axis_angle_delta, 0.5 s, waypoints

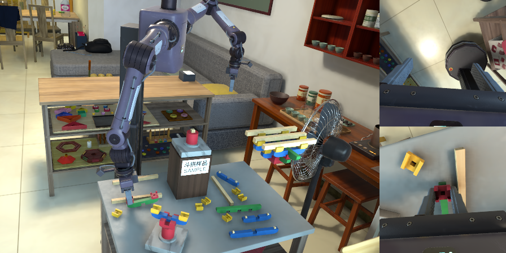R 55 -540 39, 16 6 -99, -39 92 0, 27. L 398 332 290, 0 0 -100, 0 -100 0, 110. Base. Camera 357 -1580 854, -8 91 -41, 99 14 10

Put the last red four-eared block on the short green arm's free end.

right position: 0.5 0.5 -1.6; rotation: 0.61 0.79 -0.05 0.5; gripper: 0.0
left position: 0.0 0.2 0.0
base: 0.0 0.0 0.0
